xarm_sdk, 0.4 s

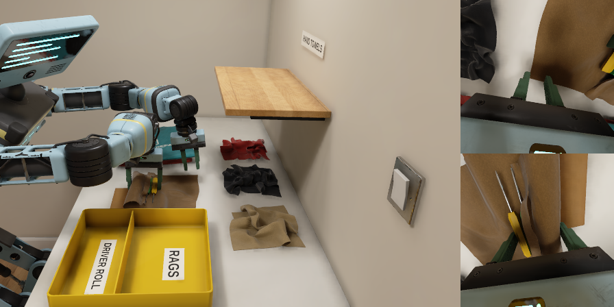R 512 0 24, -1 1 -100, -100 0 1, 82. L 662 93 49, 14 1 -99, -99 0 -14, 30. Base. Camera 627 -1196 661, 12 91 -40, 99 -10 5
right.set_servo_cartesian([512.2, -0.1, 23.7, 179.3, 0.3, -89.8])
right.set_gripper_position(630)
left.set_servo_cartesian([662.5, 93.4, 48.9, -172.1, 0.3, -89.9])
left.set_gripper_position(228)
base.move(0.0, 0.0, 0.0)

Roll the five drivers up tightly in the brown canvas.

right.set_servo_cartesian([508.4, 0.2, 22.9, 179.5, 0.3, -89.8])
right.set_gripper_position(569)
left.set_servo_cartesian([662.5, 93.2, 48.9, -172.1, 0.3, -89.9])
base.move(-0.1, 0.1, 0.0)
